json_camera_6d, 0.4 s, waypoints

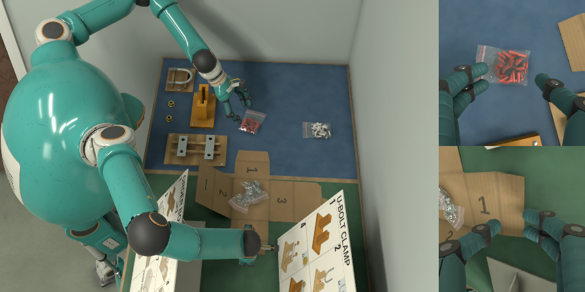R 80 285 1707, 5 19 98, -6 98 -19, 25, tips 0 -22 145, 12 20 147, -12 21 147. L 76 -116 1997, 52 62 58, -34 78 -53, 56, tips 0 37 146, 12 -36 147, -12 -36 147. Base. Camera 1557, 0 -63 -78
{"right": {"position": [0.080, 0.285, 1.707], "rotation": [0.997, 0.048, -0.061, -0.058, 0.980, -0.191], "gripper": 0.025, "thumb": [0.000, -0.022, 0.145], "index": [0.012, 0.020, 0.147], "middle": [-0.012, 0.021, 0.147]}, "left": {"position": [0.076, -0.116, 1.997], "rotation": [0.786, -0.078, -0.614, -0.337, 0.777, -0.531], "gripper": 0.056, "thumb": [0.000, 0.037, 0.146], "index": [0.012, -0.036, 0.147], "middle": [-0.012, -0.036, 0.147]}, "base": [0.000, 0.000, 0.000]}

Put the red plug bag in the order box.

{"right": {"position": [0.080, 0.285, 1.707], "rotation": [0.997, 0.047, -0.060, -0.058, 0.980, -0.191], "gripper": 0.026, "thumb": [0.000, -0.022, 0.145], "index": [0.012, 0.020, 0.147], "middle": [-0.012, 0.021, 0.146]}, "left": {"position": [0.095, -0.083, 2.031], "rotation": [0.784, -0.079, -0.616, -0.338, 0.778, -0.530], "gripper": 0.056, "thumb": [0.000, 0.037, 0.146], "index": [0.012, -0.036, 0.147], "middle": [-0.012, -0.036, 0.147]}, "base": [0.000, 0.000, 0.000]}
